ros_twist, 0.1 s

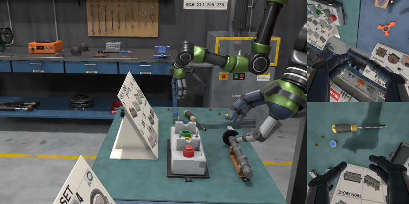R 511 -213 160, 0 1 -100, -39 92 1, 52, tips 0 -35 146, 12 34 147, -12 34 147. L 405 577 326, 62 -33 -72, -1 91 -43, 42, tips 0 30 145, 12 -29 147, -12 -29 147. Base. Camera 569 1191 585, 4 -95 -32, -100 -5 1

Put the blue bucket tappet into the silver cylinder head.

right_twist: {linear: {x: 0.013, y: -0.191, z: -0.137}, angular: {x: 0.00, y: 0.01, z: -0.48}}
right_gripper: {position: 0.052}
right_thumb: {thumb_x: 0.000, thumb_y: 0.000, thumb_z: 0.000}
right_index: {index_x: 0.000, index_y: 0.000, index_z: 0.000}
right_middle: {middle_x: 0.000, middle_y: 0.000, middle_z: 0.000}
left_twist: {linear: {x: 0.000, y: 0.000, z: 0.000}, angular: {x: 0.00, y: 0.00, z: 0.00}}
left_gripper: {position: 0.042}
left_thumb: {thumb_x: 0.000, thumb_y: 0.000, thumb_z: 0.000}
left_index: {index_x: 0.000, index_y: 0.000, index_z: 0.000}
left_middle: {middle_x: 0.000, middle_y: 0.000, middle_z: 0.000}
cmd_vel: {linear: {x: 0.000, y: 0.000}, angular: {z: 0.00}}
